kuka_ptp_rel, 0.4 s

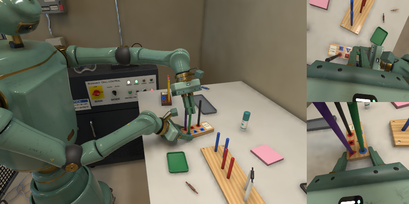R joints 36 -14 -18 80 161 61 -19, 663 12 15, 78 32 -54, 39 -92 0, 60. L joints 98 6 -84 44 -102 80 -55, 676 0 136, 18 -46 -87, -92 -39 2, 9. Torso joints 286. Camera 560 -578 513, -5 87 -49, 100 2 -5

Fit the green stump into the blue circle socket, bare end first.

R: GRIP(49.2)
L: PTP_REL {A1 -0.04, A2 -0.02, A3 0.07, A4 -0.12, A5 0.09, A6 0.01, A7 -0.12}
L: GRIP(22.8)
